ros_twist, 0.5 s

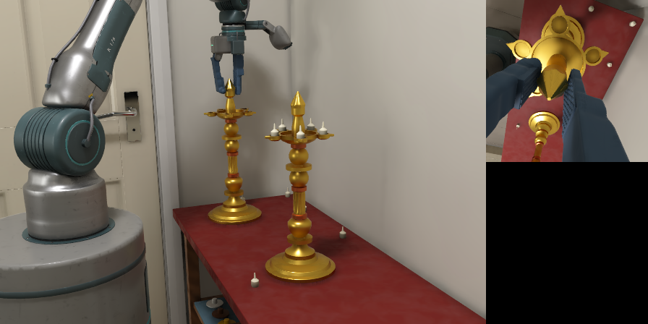R 533 369 364, 0 1 -100, 100 -7 0, 29. Base. Camera -44 -1100 520, 36 90 -22, 92 -38 -3

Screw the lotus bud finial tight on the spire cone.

twist: {linear: {x: -0.003, y: -0.014, z: 0.000}, angular: {x: -0.01, y: 0.01, z: -0.90}}
gripper: {position: 0.022}
cmd_vel: {linear: {x: 0.000, y: 0.000}, angular: {z: 0.000}}
